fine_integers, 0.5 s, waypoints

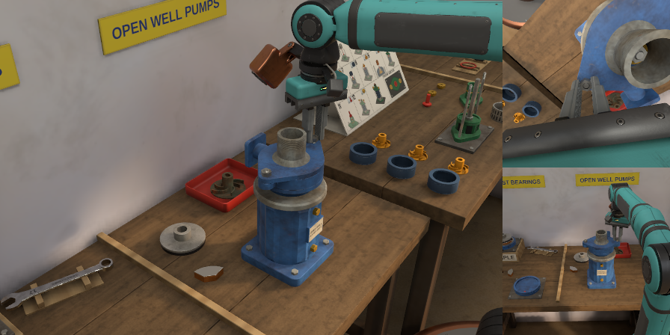R 495 -119 997, 0 0 -100, 72 70 0, 16. Camera 348 779 1480, 25 -81 -53, -96 -29 -1
49515,-11944,99724,-12231,-28921,-43,1599

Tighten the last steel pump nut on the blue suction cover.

49552,-11982,99808,-26599,-16717,-74,0
